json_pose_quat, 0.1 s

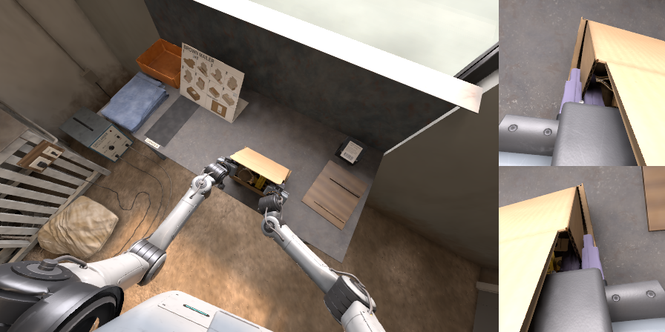R 487 -38 936, 65 -12 -75, -23 -97 -4, 7. L 533 206 935, 65 -12 -75, -14 -99 3, 7. Base. Camera 213 19 1808, 34 12 -93, 34 -94 0
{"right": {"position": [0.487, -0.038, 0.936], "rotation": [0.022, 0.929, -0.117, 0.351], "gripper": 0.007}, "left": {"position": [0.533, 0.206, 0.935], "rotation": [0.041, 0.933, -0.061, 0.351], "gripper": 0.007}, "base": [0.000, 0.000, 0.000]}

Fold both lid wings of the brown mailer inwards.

{"right": {"position": [0.479, -0.038, 0.917], "rotation": [0.032, 0.903, -0.104, 0.416], "gripper": 0.001}, "left": {"position": [0.526, 0.208, 0.917], "rotation": [0.048, 0.906, -0.067, 0.416], "gripper": 0.000}}
